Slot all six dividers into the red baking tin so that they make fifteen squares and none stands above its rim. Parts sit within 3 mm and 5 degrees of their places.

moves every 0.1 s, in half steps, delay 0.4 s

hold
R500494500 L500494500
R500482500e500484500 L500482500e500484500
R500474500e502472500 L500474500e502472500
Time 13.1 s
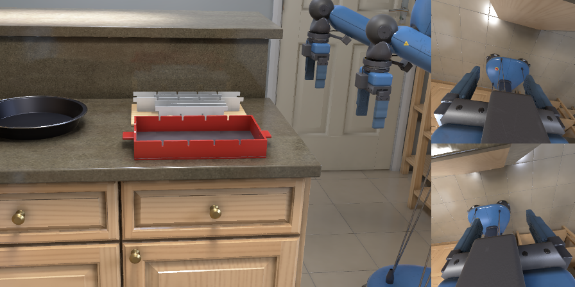C520 R581611694500600500485500599094e657576697 L601611601500600500485500599094e676577593

R502478500e502474500 L502478500e502474500
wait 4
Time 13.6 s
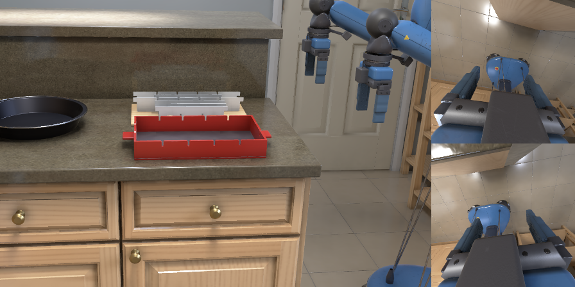C520 R581607694500600500485500599094e657573697 L600607601500600500485500599094e676574593

hold
B502501501
B506503503
B511506504
B515508505
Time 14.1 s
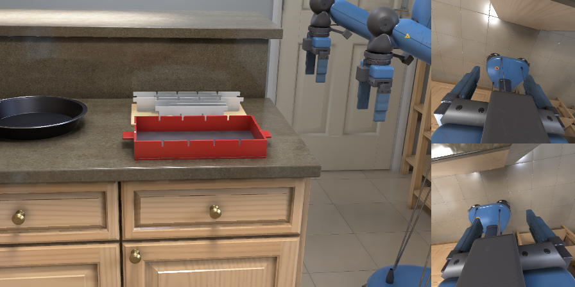C520 R581607694500600500485500599094e658572697 L601607601500600500485500599094e677573593

B518509507
B521511509
B524513510
B527515511
B529516512
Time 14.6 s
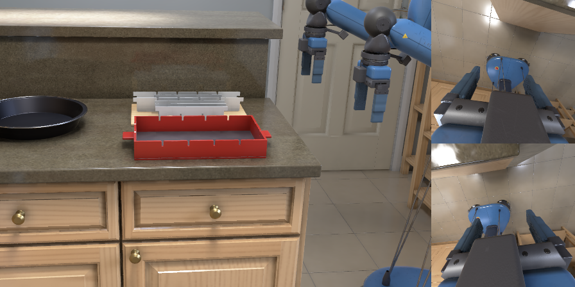C520 R576607689500600500484500599094e653572694 L597607596500600500484500599094e673573590

B532517513
B534518514
B535519515
L498500500 B536519515
B537519515
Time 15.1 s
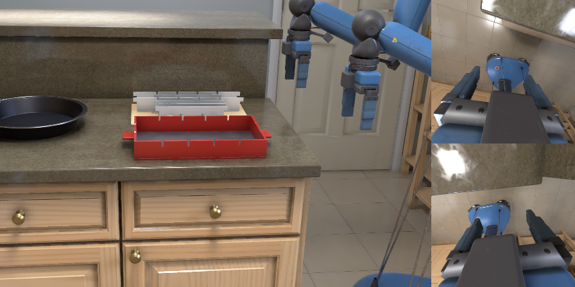C520 R561607674500600500479500598094e639572682 L586607581500600500479500598094e663573579

B537520516
B536520516
B536519515
B535519514
B533518513
